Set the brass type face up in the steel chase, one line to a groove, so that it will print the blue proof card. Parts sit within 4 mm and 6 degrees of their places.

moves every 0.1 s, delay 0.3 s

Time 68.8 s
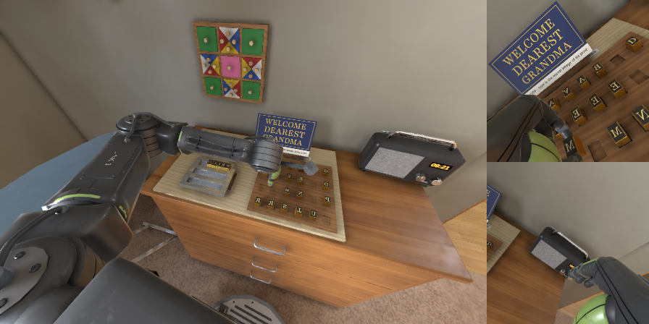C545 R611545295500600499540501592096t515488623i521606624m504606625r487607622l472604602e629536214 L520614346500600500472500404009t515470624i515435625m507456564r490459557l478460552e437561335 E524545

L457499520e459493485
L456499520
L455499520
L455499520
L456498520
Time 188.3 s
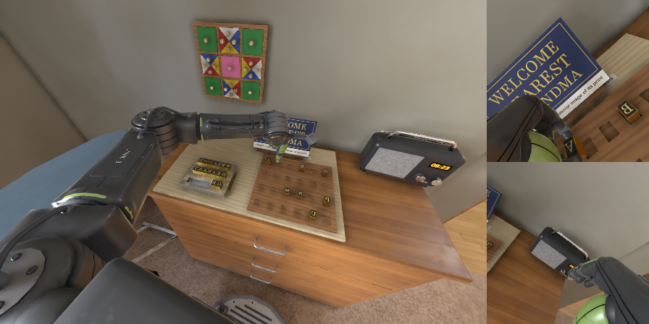C545 R611545294500600499540501592096t515488623i521606624m504606625r487607622l472604602e629536213 L532613373500600500456500410010t515471624i515436626m507456565r490459557l479460552e445558336 E524545

L473499490500534499500
L473498490500535500500
L473498490500535500500e475498492
L473499490500536500500
L473499490500536500500
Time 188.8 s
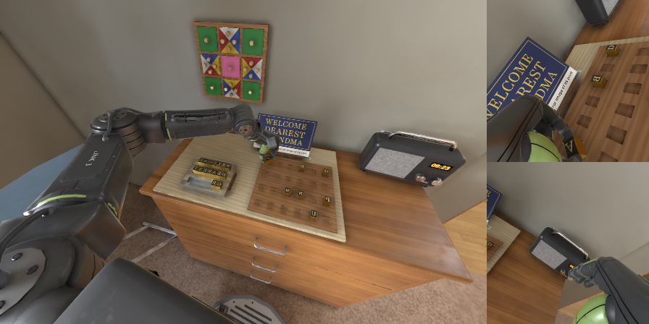C545 R611545295500600499540501592096t515488623i521606624m504606625r487607622l472604602e629536213 L519613368500600500413500450011t515471624i516436626m507455563r490458556l478458551e426559332 E524545

L473499490500536500500
L472499490500535500500
L473499489500535500500
L473499489500536500500
L473499489500536500500e505500502
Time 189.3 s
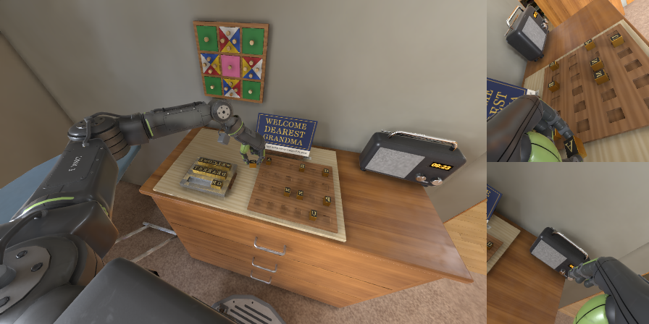C545 R611544295500600499540501592096t515488623i521606624m504606625r487607622l472604602e629536213 L505612363500600500401500512011t515471624i516436626m507455562r490458556l478458551e419561329 E524545

L473500489500536500500
L474499490500536501500
L473500490500536501500
L473499490500536501500
L473499489500535501500e506496503
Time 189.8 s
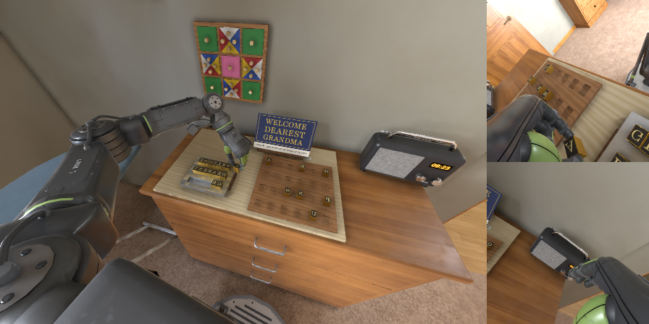C545 R611545295500600499540501592096t515488623i521606624m504606625r487607622l472604602e629536213 L491613358501600500429501570011t515471624i516436626m507455562r490458556l478458551e420562329 E524545

L473499489500535501500
L473499490500535501500
L475500491501533501500e502495502
L478501491501529501500e499489501
L482502493500524501500e498487500
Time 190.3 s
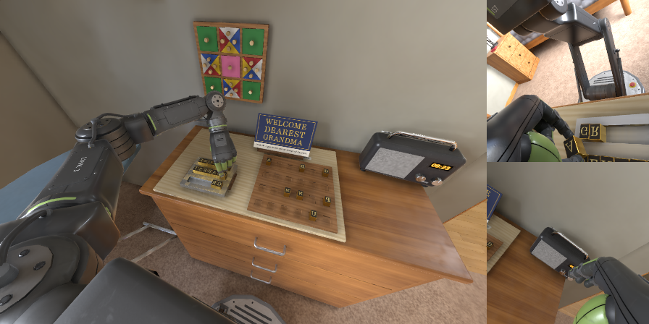C545 R611545295500600499540501592096t515488623i521606624m504606625r487607622l472604602e629536213 L477613353501600499486501599011t515471624i516436626m507455562r490458556l478458551e422562330 E524545

L486503494500518501500e500490501
L491503496500512501500t503483495r500499499e501492501
L494503498500507500500e501494501
hold
hold
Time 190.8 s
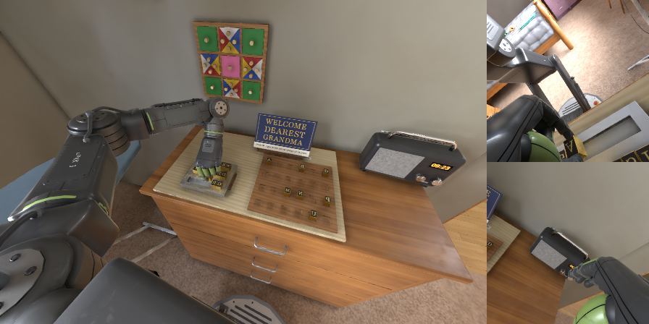C545 R611545295500600499540501592096t515488623i521606624m504606625r487607622l472604602e629536213 L468615349500600499526501597011t515471624i516436626m507455562r490458556l478458551e421556330 E524545

hold
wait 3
L500499498
hold
L500499499
hold
